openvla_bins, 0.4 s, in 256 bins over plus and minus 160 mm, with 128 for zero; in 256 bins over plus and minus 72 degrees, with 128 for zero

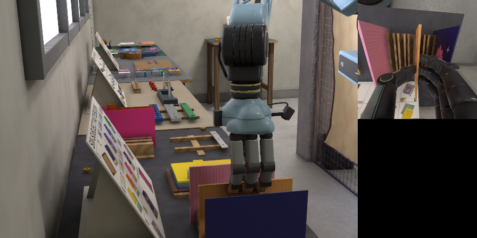R 138 128 967, 3 98 20, 14 19 -97, 1, tips 0 -13 176, 30 11 178, 0 11 177, -30 11 178. Camera 526, -2 -97 -26

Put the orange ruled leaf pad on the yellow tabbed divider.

127 109 123 128 128 128 0 128 132 125 128 125 126 128 125 126 128 125 126
